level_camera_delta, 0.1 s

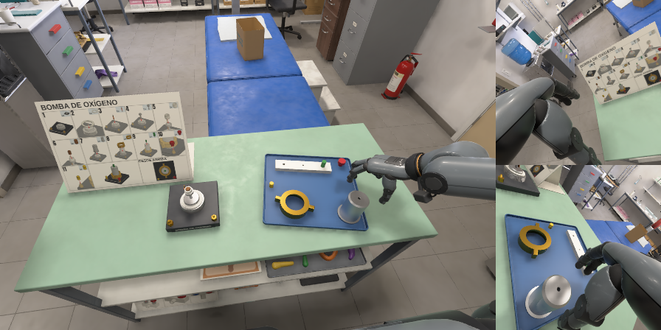R 332 541 367, 0 100 1, -63 -1 78, 79, tips 17 -1 124, 28 94 124, 6 95 125, -13 40 67. L -460 223 171, 0 100 -1, 43 -1 -90, 96, tips 17 13 122, 29 -106 123, 6 -107 125, -18 -107 121. Base. Head -8 50. Camera 679, 0 77 64, 100 0 0

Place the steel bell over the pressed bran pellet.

R492519494500500500501t500500500i500500500m500500500r500500500 L500500500 E500500
